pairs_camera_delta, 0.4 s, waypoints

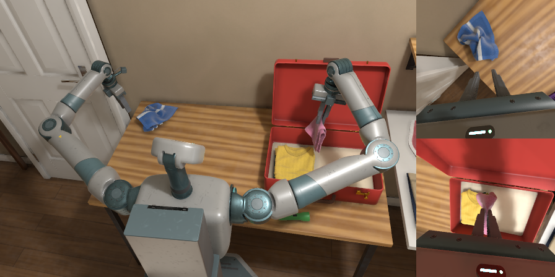R 464 -75 1456, -3 68 74, 97 19 -13, 8. L -409 -154 1757, 24 59 77, 67 48 -57, 36. Base. Camera 2050, -11 -69 -72

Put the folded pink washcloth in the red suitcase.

R: position x=+41 y=+23 z=+19 rotation rx=+0.9 ry=-2.6 rz=+2.2 grip=-3 | L: position x=+0 y=+0 z=+0 | base forward=+0 left=+0 turn_left=+0.0
